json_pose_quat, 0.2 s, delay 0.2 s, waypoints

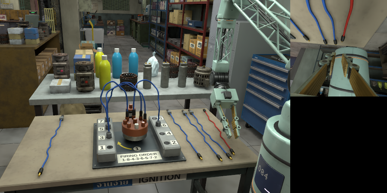R 77 -338 103, 11 82 -56, -99 12 -1, 25. Base. Camera 675 586 655, -17 -92 -35, -99 17 3
{"arm": {"position": [0.077, -0.338, 0.103], "rotation": [0.354, -0.586, 0.660, 0.308], "gripper": 0.025}, "base": [0.000, 0.000, 0.000]}

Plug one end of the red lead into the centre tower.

{"arm": {"position": [0.069, -0.340, 0.075], "rotation": [0.345, -0.589, 0.664, 0.307]}, "base": [0.001, 0.000, 0.000]}
